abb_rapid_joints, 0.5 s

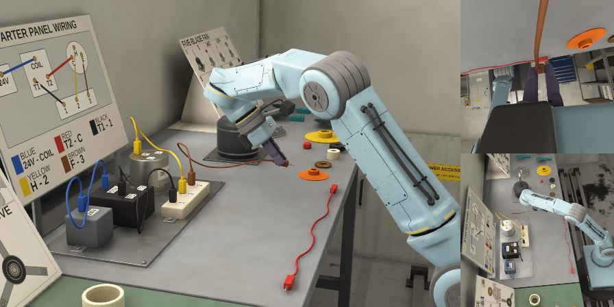R joints 7 34 -31 77 -54 128 -86, 450 -251 67, -62 -5 -79, 6 -100 2, 12. Torso joints 266. Base. Camera 160 1040 481, 28 -91 -29, -95 -30 0
MoveAbsJ [6.8,34.2,-31.3,77.1,-53.5,127.5,-86.4], vmax, fine, tool0;
g_MoveTo 11.6;
Set_torso [266.1];
Set_base [0.0,0.0,0.0];

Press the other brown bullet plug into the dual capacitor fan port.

MoveAbsJ [5.2,29.6,-28.6,63.2,-27.1,111.2,-63.1], vmax, fine, tool0;
g_MoveTo 0.0;
Set_base [0.0,-0.2,0.0];
